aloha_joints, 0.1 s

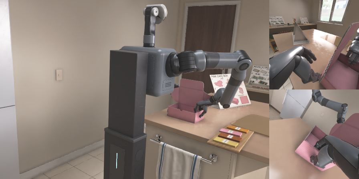R joints 85 60 -129 93 10 34 50, 501 -123 45, 1 18 -98, -3 98 18, 6, tips 18 38 121, 25 61 124, 6 61 123, -14 43 56. L joints 28 44 -26 97 82 -58 15, 594 121 128, -26 -57 -78, -91 41 0, 45, tips 16 -16 123, 26 -78 125, 6 -78 125, -13 -41 67. Torso joints 782. Base. Camera -1009 -811 557, 74 63 -22, 65 -75 5
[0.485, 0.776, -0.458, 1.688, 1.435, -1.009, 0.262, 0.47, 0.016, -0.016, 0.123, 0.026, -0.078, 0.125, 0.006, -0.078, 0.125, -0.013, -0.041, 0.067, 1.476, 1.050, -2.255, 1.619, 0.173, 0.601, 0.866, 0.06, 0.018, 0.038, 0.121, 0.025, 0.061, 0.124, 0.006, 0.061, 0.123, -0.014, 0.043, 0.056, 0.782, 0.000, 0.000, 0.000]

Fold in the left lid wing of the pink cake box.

[0.396, 0.783, -0.444, 1.778, 1.343, -0.917, 0.430, 0.48, 0.016, -0.016, 0.123, 0.026, -0.078, 0.125, 0.006, -0.078, 0.125, -0.013, -0.041, 0.067, 1.455, 1.014, -2.267, 1.575, 0.183, 0.618, 0.877, 0.00, 0.018, 0.045, 0.119, 0.025, 0.058, 0.122, 0.006, 0.058, 0.122, -0.013, 0.042, 0.057, 0.781, 0.000, 0.000, 0.000]
